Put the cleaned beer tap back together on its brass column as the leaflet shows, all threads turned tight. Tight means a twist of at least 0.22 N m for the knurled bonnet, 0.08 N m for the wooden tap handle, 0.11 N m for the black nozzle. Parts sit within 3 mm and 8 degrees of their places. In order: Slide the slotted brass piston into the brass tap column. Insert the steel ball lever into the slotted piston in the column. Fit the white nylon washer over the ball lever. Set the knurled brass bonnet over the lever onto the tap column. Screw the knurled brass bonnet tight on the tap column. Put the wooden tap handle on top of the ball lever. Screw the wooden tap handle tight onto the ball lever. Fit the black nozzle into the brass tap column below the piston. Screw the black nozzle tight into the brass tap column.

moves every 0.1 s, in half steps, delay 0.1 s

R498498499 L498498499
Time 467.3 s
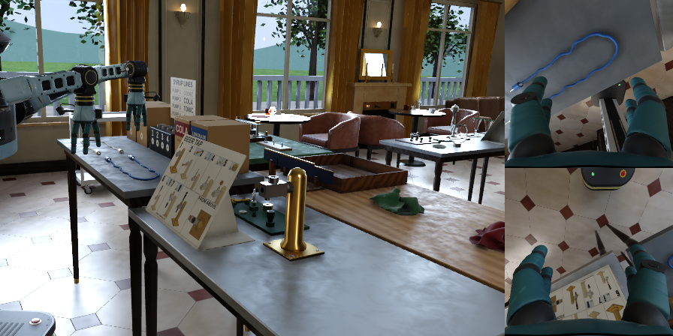C513 R369582650500600500501500600112t519434631i519566631m481566631r481434631e320539592 L386578752500600500499500400112t519566631i519434631m481434631r481566631e320535788

R498496501 L498496499
R498488501e502490501 L498488501e503490497
R498474501e502476501 L498476501e501476498
R498460499e502460501 L498460501e501460498
R496448499e501450502 L496448499e503450497
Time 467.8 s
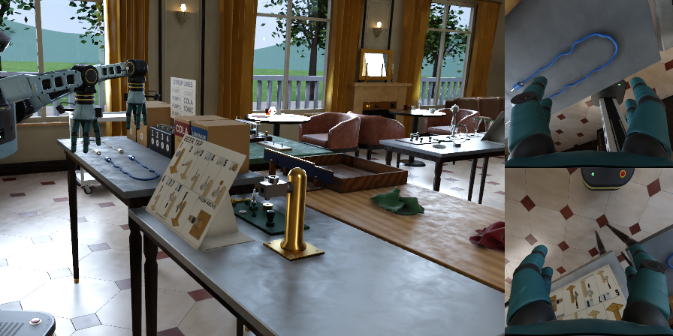C513 R369579650500600500501500600112t519434631i519566631m481566631r481434631e320536592 L387575752500600500499500400112t519566631i519434631m481434631r481566631e320532788

R496436499e501444504 L496434499e503444495
R498434499e501442504 L496432499e503444495
R498438501e503444503 L498436499e503444495
R498440501e503444503 L498440501e503444495
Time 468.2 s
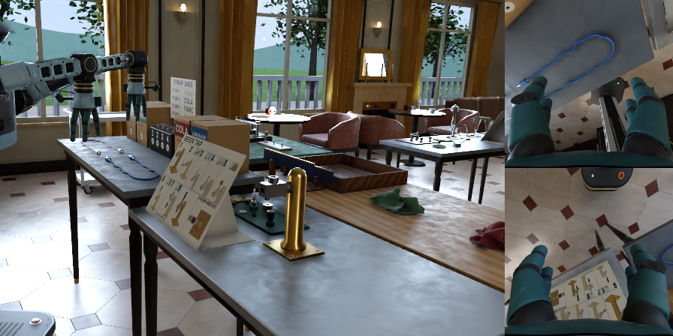C513 R369569650500600500501500600112t519434631i519566631m481566631r481434631e320527592 L386565752500600500499500400112t519566631i519434631m481434631r481566631e320523788

R498444501e502446501 L498444501e503446497
R498444499e502446501 L498444501e503446497
R498444499e502444501 L498444499e503446497
R498442499e502444501 L498444499e503444497
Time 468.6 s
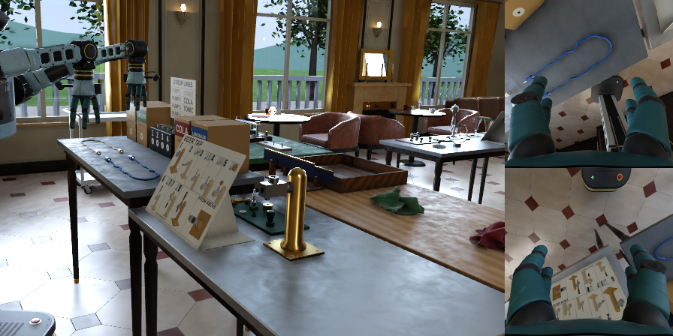C513 R369560650500600500501500600112t519434631i519566631m481566631r481434631e320518592 L386556752500600500499500400112t519566631i519434631m481434631r481566631e320514788

R498440501e501442502 L498440499e503442497
R498440501e502442501 L496440501e501442498
R496440501e501442502 L496440501e501442498
R496444499e501444502 L496444501e501444498
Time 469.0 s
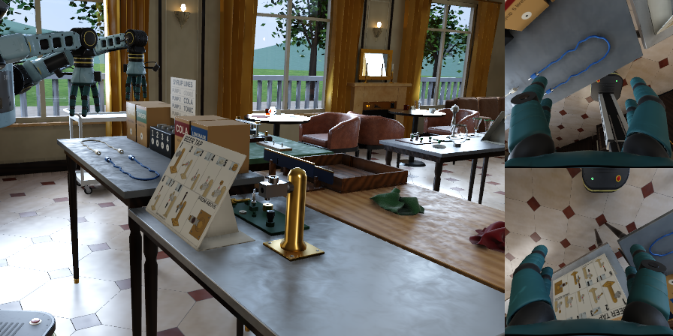C513 R369550650500600500501500600112t519434631i519566631m481566631r481434631e320508592 L386546752500600500499500400112t519566631i519434631m481434631r481566631e320504788

R496446499e502446501 L498446499e503446497
R498444499e502446501 L498444499e503446497
R498444501e503444503 L498442499e503444497
R498448501e502446501 L498446499e503446497
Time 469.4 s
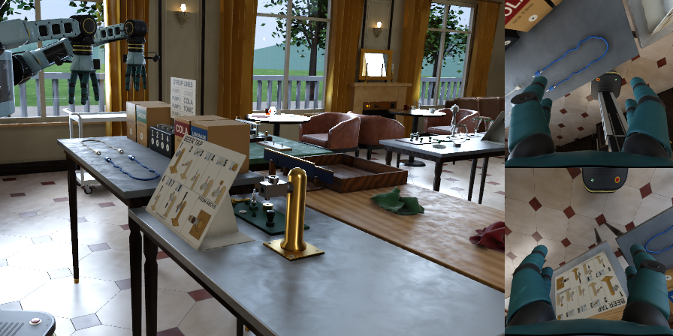C513 R369541650500600500501500600112t519434631i519566631m481566631r481434631e320499592 L386537752500600500499500400112t519566631i519434631m481434631r481566631e320495788

R498458501e502450499 L496456501e502450499
R498470499e502466499 L496472501e502466499
R498484499
L498494499
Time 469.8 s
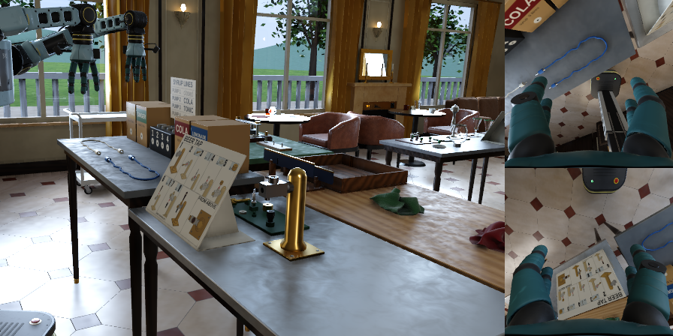C513 R369534650500600500501500600112t519434631i519566631m481566631r481434631e320492592 L386530752500600500499500400112t519566631i519434631m481434631r481566631e319488788

hold
hold
hold
hold
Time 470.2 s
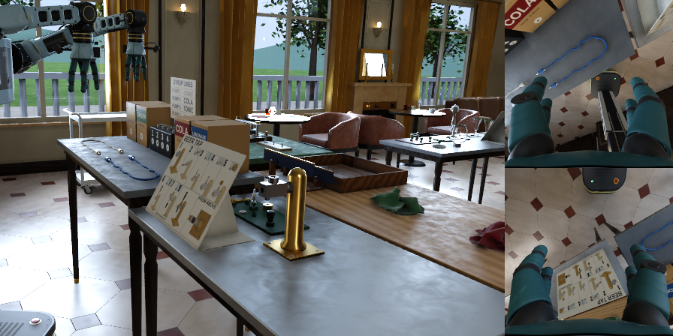C513 R369534650500600500501500600112t519434631i519566631m481566631r481434631e320492592 L386530752500600500499500400112t519566631i519434631m481434631r481566631e319488788

B501499500
B504496500
B509491500
B514485499
B520479499
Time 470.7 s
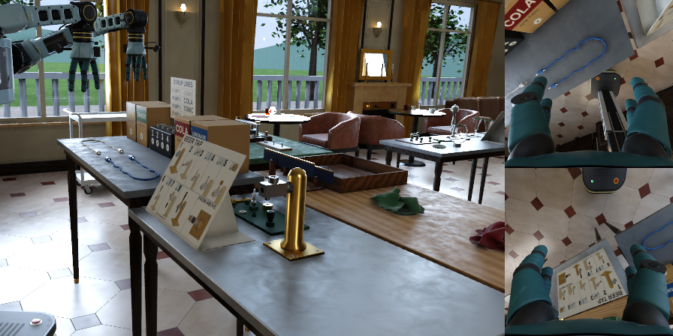C513 R371534647500600500501500600112t519434631i519566631m481566631r481434631e323492589 L389530749500600500499500400112t519566631i519434631m481434631r481566631e323488784

B525474498
B530469498
B534464498
B537460498
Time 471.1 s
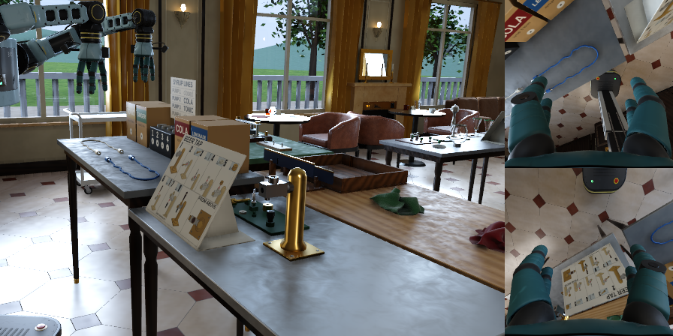C513 R382534635500600500502500600112t519434631i519566631m481566631r481434631e335492575 L400530737500600500498500400112t519566631i519434631m481434631r481566631e336488771

B541456498
B544453498
B547451498
B549449497
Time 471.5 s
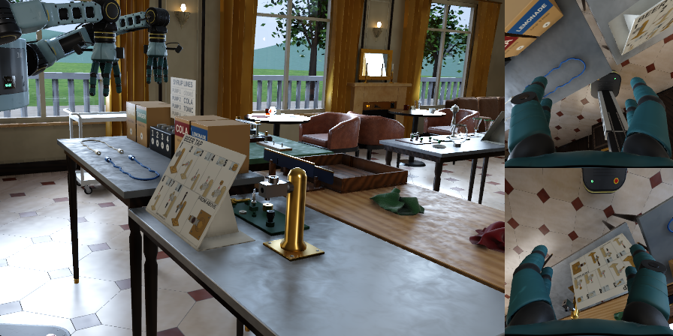C513 R398534616500600500502500600112t519434631i519566631m481566631r481434631e352492555 L417530718500600500498500400112t519566631i519434631m481434631r481566631e354488751

B550447497
B551446497
B551446497
B551446497
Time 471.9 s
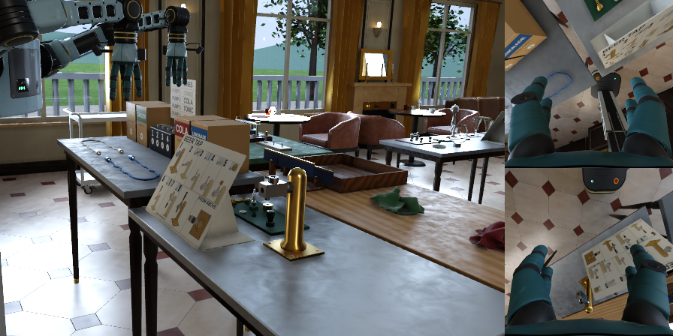C513 R419534592500600500503500600112t519434631i519566631m481566631r481434631e372492532 L439530693500600500497500400112t519566631i519434631m481434631r481566631e375488728

B550447498
B548449498
B546452498
B544455497
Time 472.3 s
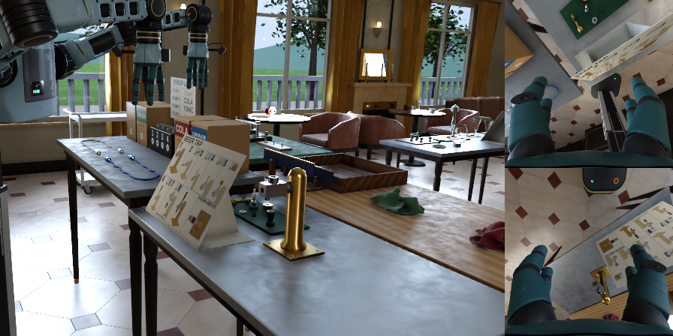C513 R439534568500600500504500600112t519434631i519566631m481566631r481434631e390492509 L459530669500600500496500400112t519566631i519434631m481434631r481566631e395488705

B540458498
B536461498
B532465498
B528470498
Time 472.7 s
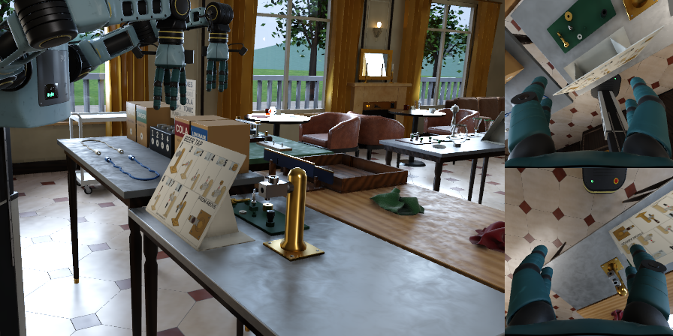C513 R454534549500600500505500600112t519434631i519566631m481566631r481434631e405492491 L475530651500600500495500400112t519566631i519434631m481434631r481566631e411488687

B524476499
B519481499
B513486499
B507492500
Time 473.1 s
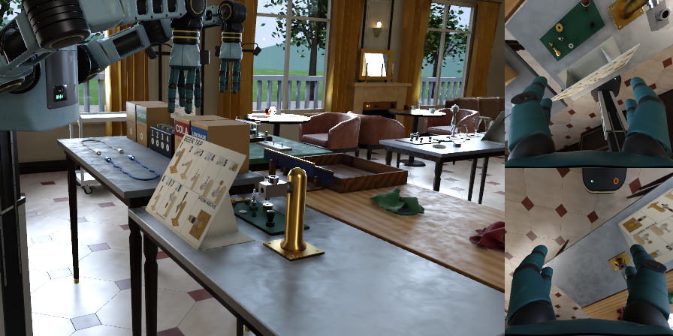C513 R463534538500600500505500600112t519434631i519566631m481566631r481434631e412492482 L485530640500600500495500400112t519566631i519434631m481434631r481566631e419488678

B504498501
B507500502
B516501504
B527502506
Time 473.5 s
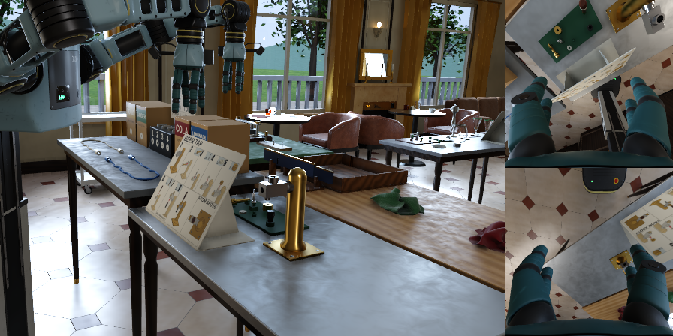C513 R464533538500600500505500600112t519434631i519566631m481566631r481434631e417492482 L486529639500600500495500400112t519566631i519434631m481434631r481566631e422488678

B536502508
B543502510
B547503511
B550503512
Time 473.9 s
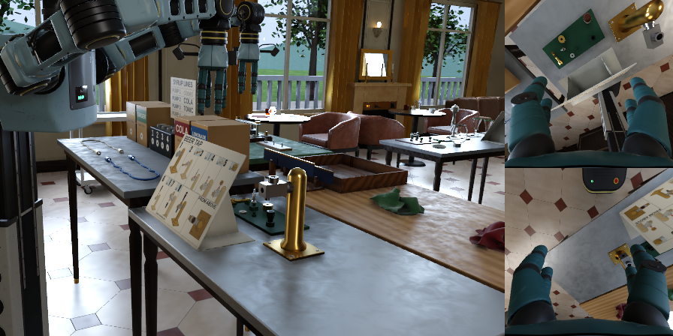C513 R483534541499600500502500600112t519434631i519566631m481566631r481434631e437492484 L502530643500600500498500400112t519566631i519434631m481434631r481566631e437488680

B549503512
B547503511
B543503510
B537502508
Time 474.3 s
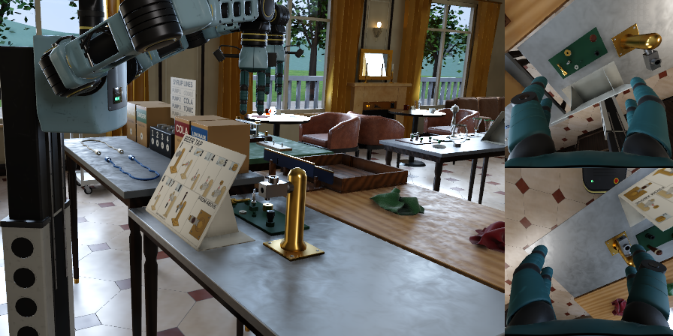C513 R504534546500600500499500600112t519434631i519566631m481566631r481434631e459492487 L520530649500600500501500400112t519566631i519434631m481434631r481566631e453488683

B528501506
B518501504
B508501502
hold
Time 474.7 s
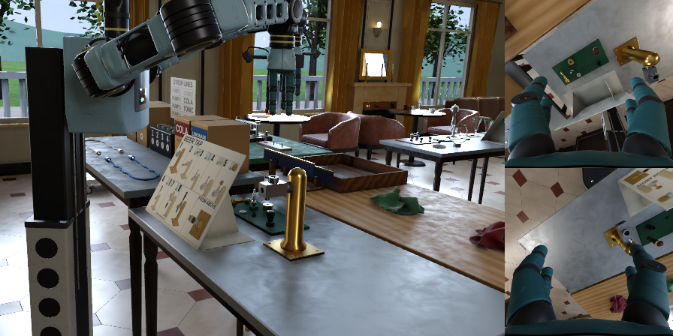C513 R516534549499600500497500600112t519434631i519566631m481566631r481434631e469492488 L530530651500600500503500400112t519566631i519434631m481434631r481566631e460488685

hold
hold
hold
hold
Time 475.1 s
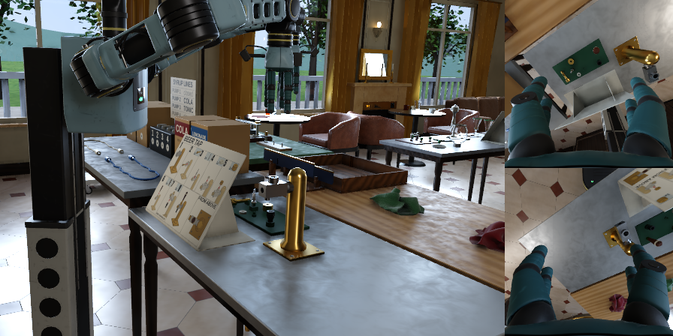C513 R515534549500600500497500600112t519434631i519566631m481566631r481434631e469492489 L528530651500600500503500400112t519566631i519434631m481434631r481566631e461488685

hold
hold
hold
R482500480 L480520510500496500500t500489500i500511500m500511500r500489500
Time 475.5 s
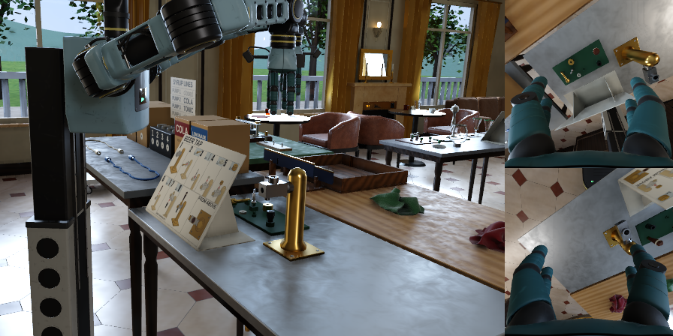C513 R515534549500600500497500600112t519434631i519566631m481566631r481434631e469492489 L529530651500600500503500400112t519566631i519434631m481434631r481566631e460488685

R473502460 L468546521500490500500t500488500i500512500m500512500r500488500
R463504442 L450576536500486500500t500489500i500511500m500511500r500489500
R458504435 L435594544500482500500t500489499i500510499m500510499r500489499
R455504433 L427606551500480500500t500489500i500511500m500511500r500489500
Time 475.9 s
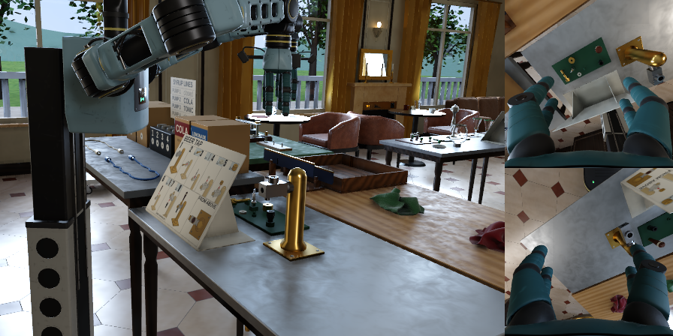C513 R511535541500600500497500600112t519434631i519566631m481566631r481434631e464494481 L523540656500600500509500400089t519552631i519447631m481447631r481553631e455492693

R455502433 L427612553500478500500t500488500i500511500m500511500r500489500
R455502433 L432616554500478500500t500488500i500512500m500512500r500488500
R457504433 L435620553499478502500t500488500i500511500m500511500r500488500e441550549
R457504433 L438622554499478502500t500488500i500511500m500511500r500488500e446548539
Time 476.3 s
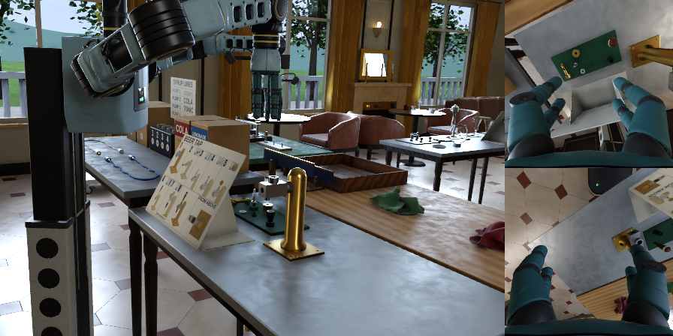C513 R505535531500600500497500600112t519434631i519566631m481566631r481434631e455497473 L512557664501600500520500402065t519539631i519458631m481458631r481542631e444501703

R457504433 L442624555500478500500t500489500i500512500m500512500r500488500
R455504433 L444624554500478500500t500495500i500511500m500511500r500494500
R456504435 L447624556500478500500t500496500i500505500m500505500r500495500
R462504442 L447624556500478500500
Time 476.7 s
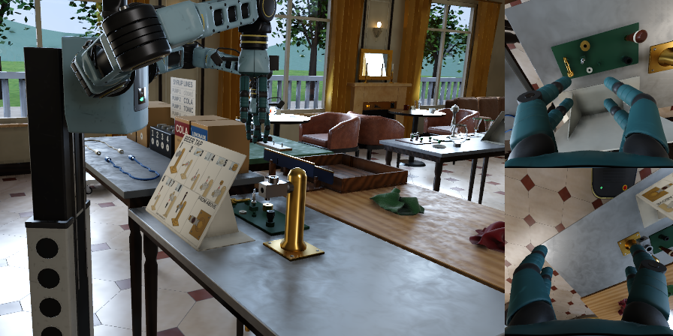C513 R498536520500600500497500600112t519434631i519566631m481566631r481434631e446502465 L503578673500600500533500405041t519528631i519471631m481471631r481530631e435510709

R469502453 L447626556502478499500t500494499i500506499m500506499r500492499e459550517
R479502468 L449626555502478499500t500499500i500502500m500502500r500497500
R487500481 L452626552502478499500t500501500
L457618547500480500500r500501500
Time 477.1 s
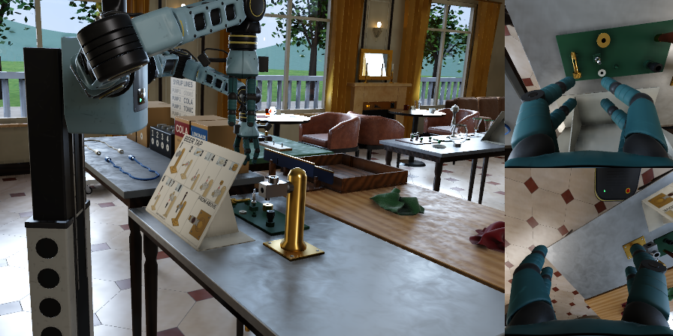C513 R493536513500600500497500600112t519434631i519566631m481566631r481434631e440505463 L495599682500600500544500410034t519524631i519474631m481474631r481526631e429517711

L465606539499484498500
L476584525
L487560512501494498500
L492536502
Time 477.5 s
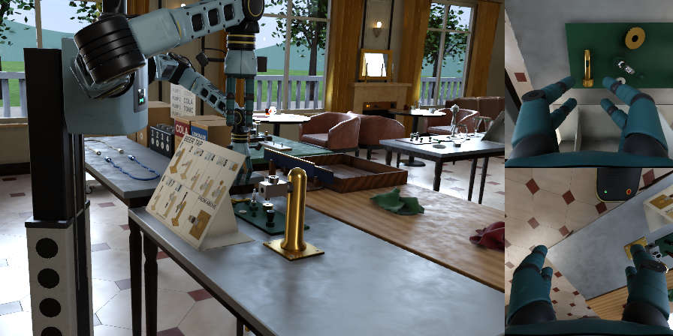C513 R493536512500600500497500600112t519434631i519566631m481566631r481434631e440505462 L490616688500600500552500415037t519526631i519474631m481474631r481526631e430520711

L498520499
hold
hold
hold
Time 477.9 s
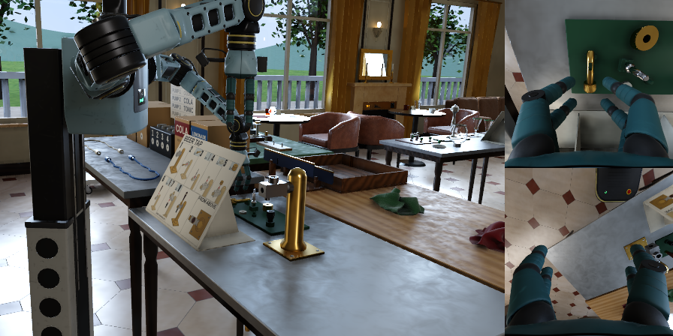C513 R493536512500600500497500600112t519434631i519566631m481566631r481434631e440505462 L490620688500600500553500415037t519526631i519474631m481474631r481526631e431520710

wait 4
R496500499 L496496499
hold
hold
R496498499
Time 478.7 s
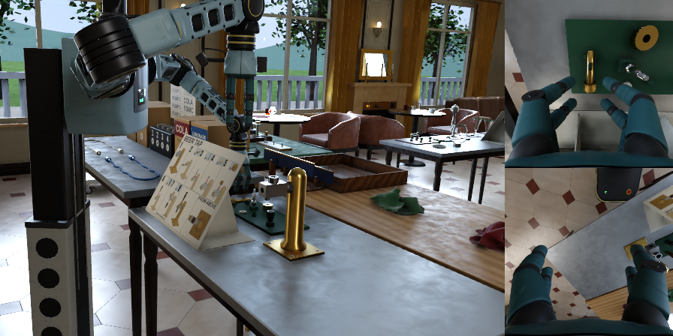C513 R493536512500600500497500600112t519434631i519566631m481566631r481434631e440506462 L489619688500600500553500415037t519526631i519474631m481474631r481526631e431520710

hold
hold
Re502500499 L502524499e513514494
Re500492500 L501548498e527524491
L501564496
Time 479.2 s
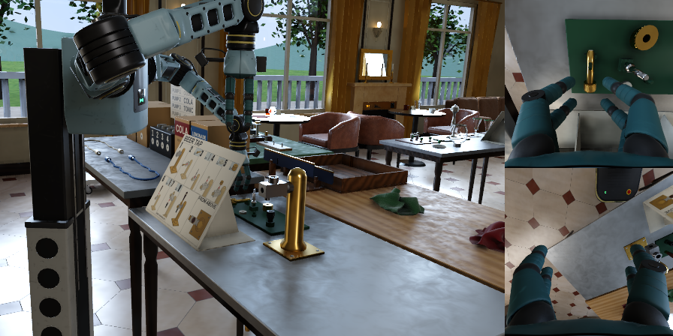C513 R493536512500600500497500600112t519434631i519566631m481566631r481434631e440505462 L490621688500600500553500415037t519526631i519474631m481474631r481526631e432522710

L501562496498500501500
L499550498
L498536499
L496520501
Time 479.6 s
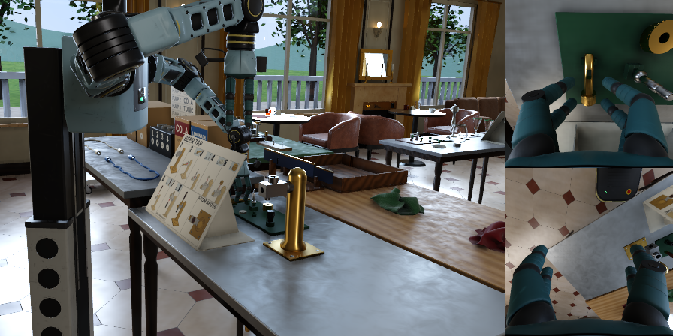C513 R493536512500600500497500600112t519434631i519566631m481566631r481434631e440505462 L490631688499600500553500415037t519526631i519474631m481474631r481526631e437525708

hold
L498502501
hold
Lt500495500i500506500m500506500r500495500
hold
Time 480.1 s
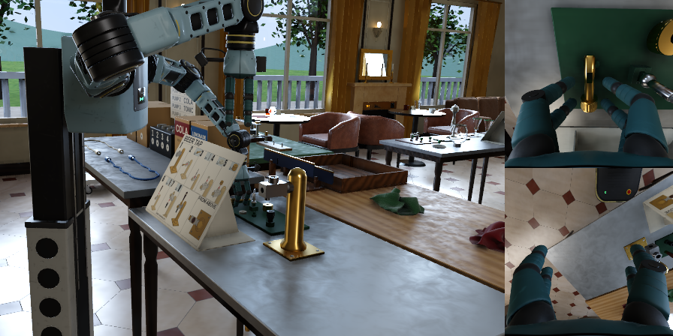C513 R493536512500600500497500600112t519434631i519566631m481566631r481434631e440505462 L490633688500600500553500415037t519526631i519474631m481474631r481526631e438526708

Lt500495500r500495500
Lt500495500i500506500m500506500r500495500
Lt500495500i500506500m500506500r500495500
Lt500495500i500506500m500506500r500495500
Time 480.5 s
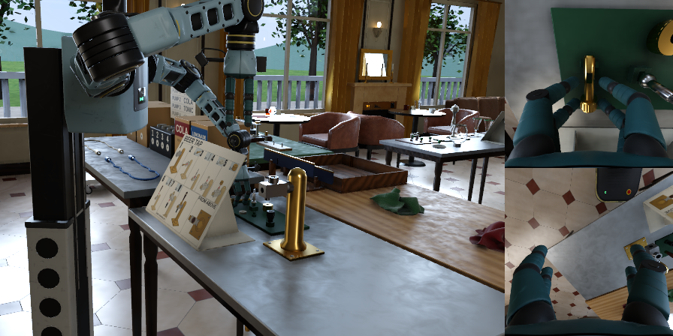C513 R493536512500600500497500600112t519434631i519566631m481566631r481434631e440505462 L490633688500600500553500415023t519520631i519481631m481480631r481521631e437526708

Lt500495500i500506500m500500499r500500499
Lt500495500i500506500m500500499r500500499
Lt500495500i500506500
Lt500499500i500501500m500502500
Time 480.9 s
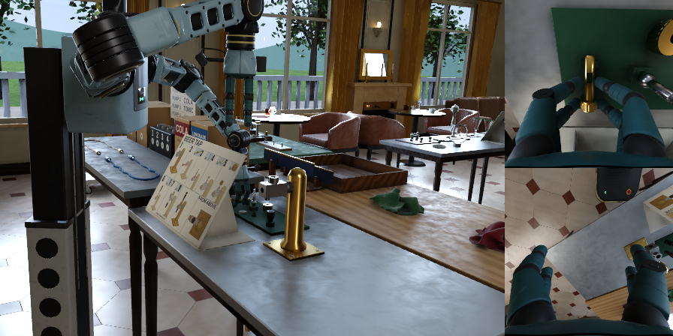C513 R493536512500600500497500600112t519434631i519566631m481566631r481434631e440505462 L490633688500600500553500415011t519514631i519487632m481480631r481521631e437526708

Lt500491496i500515493m500516494r500485495
Lt500483491i500528484m500530486r500472488
Lt500476486i500536475m500537478r500464480
Li500535476m500536479
Lt500478488
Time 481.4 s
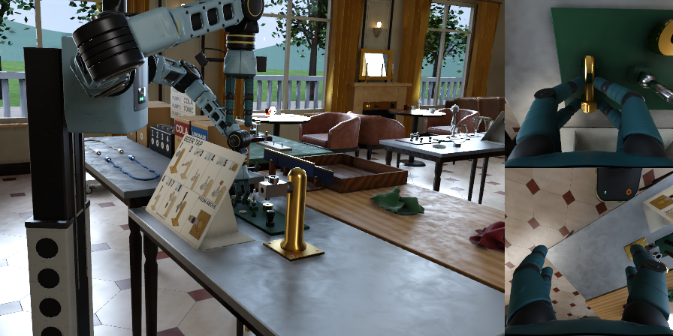C513 R493536512500600500497500600112t519434631i519566631m481566631r481434631e440505462 L490633688500600499553500415007t519512630i519489631m481483631r481518630e438526708

hold
hold
L498476499
L497452495
L493424483
